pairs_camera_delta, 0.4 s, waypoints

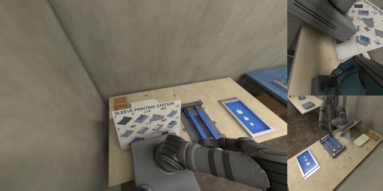R 380 326 613, 0 65 76, -88 -36 31, 15, tips 13 23 105, 18 51 105, 3 49 105. Base. Camera 737, 0 -64 -77

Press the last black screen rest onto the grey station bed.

position x=+0 y=+3 z=+4 grip=-14 thumb thumb_x=+4 thumb_y=+33 thumb_z=-15 index index_x=-2 index_y=-23 index_z=-11 middle middle_x=+1 middle_y=-12 middle_z=-5 | base forward=+0 left=+0 turn_left=+0.0
